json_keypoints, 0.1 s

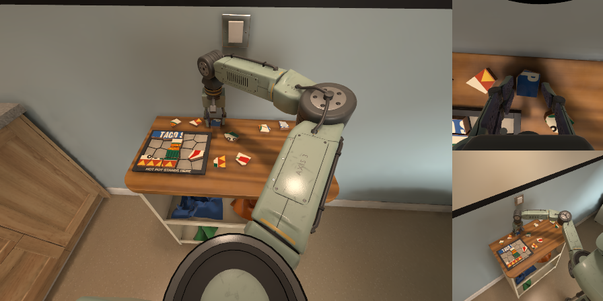R 808 122 879, 12 2 -99, 11 -99 -1, 53. Base. Camera 234 9 1340, 66 8 -75, 12 -99 0
{"arm": {"points": [794.3, 119.8, 998.5, 804.1, 158.4, 879.5, 812.3, 85.8, 879.1]}, "base": [0.0, 0.0, 0.000]}

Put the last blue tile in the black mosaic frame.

{"arm": {"points": [794.3, 118.9, 994.5, 804.1, 157.4, 875.5, 812.5, 84.8, 875.1]}}
